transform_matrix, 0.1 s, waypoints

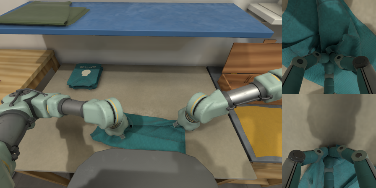R 416 -172 35, 29 0 -96, -95 14 -29, 2, tips 0 -10 144, 8 4 143, -7 4 143. L 373 112 39, 26 0 -97, 83 -50 22, 1, tips 0 9 144, 7 -4 143, -7 -4 143. Base. Head 3 49. Camera 104 4 592, 66 3 -75, 5 -100 0
right matrix: -0.133 -0.947 0.291 0.416 -0.990 0.139 -0.001 -0.172 -0.040 -0.289 -0.957 0.035; gripper: 0.002; thumb: 0.000 -0.010 0.144; index: 0.008 0.004 0.143; middle: -0.007 0.004 0.143
left matrix: 0.485 0.834 0.261 0.373 0.864 -0.504 0.005 0.112 0.136 0.223 -0.965 0.039; gripper: 0.001; thumb: 0.000 0.009 0.144; index: 0.007 -0.004 0.143; middle: -0.007 -0.004 0.143
base: 0.000 0.000 0.000
head: 0.050 0.849

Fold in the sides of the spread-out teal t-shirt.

right matrix: -0.128 -0.912 0.389 0.423 -0.990 0.139 0.000 -0.171 -0.055 -0.385 -0.921 0.056; gripper: 0.014; thumb: 0.000 0.009 0.132; index: -0.015 -0.009 0.125; middle: 0.016 -0.009 0.124
left matrix: 0.491 0.827 0.273 0.373 0.859 -0.511 0.002 0.112 0.141 0.234 -0.962 0.039; gripper: 0.015; thumb: 0.000 -0.009 0.132; index: -0.017 0.009 0.124; middle: 0.016 0.009 0.125
head: 0.055 0.841
